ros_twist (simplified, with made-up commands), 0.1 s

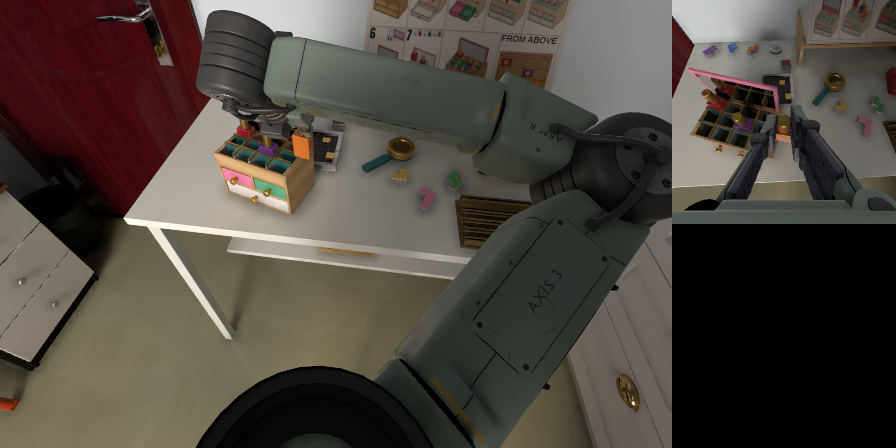R 727 -28 222, 67 -24 -71, -34 -94 0, 16. Base. Camera 232 -12 542, 63 -10 -77, -16 -99 0

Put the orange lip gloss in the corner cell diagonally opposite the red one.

twist: {linear: {x: 0.016, y: 0.123, z: -0.041}, angular: {x: -0.01, y: 0.01, z: -0.16}}
gripper: {position: 0.010}
cmd_vel: {linear: {x: 0.000, y: 0.000}, angular: {z: 0.00}}
